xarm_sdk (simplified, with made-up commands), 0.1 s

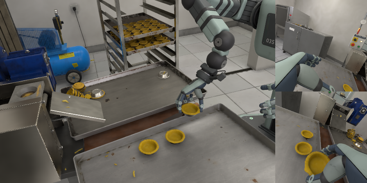R 512 -33 80, 21 35 -91, 85 -53 0, 60, tips 13 5 105, 20 79 105, 5 75 105, -8 35 49. L 480 210 256, 58 -73 -37, -79 -61 -4, 81, tips 13 10 103, 18 -89 104, 3 -89 105, -11 -90 102. Camera 956 505 606, -34 -77 -53, -88 46 -10
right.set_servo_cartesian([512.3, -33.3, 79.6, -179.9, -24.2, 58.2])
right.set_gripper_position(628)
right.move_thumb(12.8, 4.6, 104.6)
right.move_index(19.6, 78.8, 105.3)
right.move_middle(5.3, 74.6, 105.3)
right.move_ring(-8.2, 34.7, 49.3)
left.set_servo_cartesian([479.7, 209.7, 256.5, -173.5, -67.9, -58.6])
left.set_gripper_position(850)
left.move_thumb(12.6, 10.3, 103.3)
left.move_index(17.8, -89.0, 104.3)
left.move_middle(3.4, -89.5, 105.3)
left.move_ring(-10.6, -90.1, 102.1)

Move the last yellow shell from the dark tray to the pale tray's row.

right.set_servo_cartesian([506.2, 2.3, 57.5, -179.9, -24.1, 61.3])
right.set_gripper_position(474)
right.move_thumb(12.8, 10.7, 104.6)
right.move_index(19.5, 76.7, 105.6)
right.move_middle(5.4, 70.4, 105.2)
right.move_ring(-8.2, 34.7, 49.2)
left.set_servo_cartesian([479.8, 209.4, 256.4, -173.3, -67.9, -58.8])
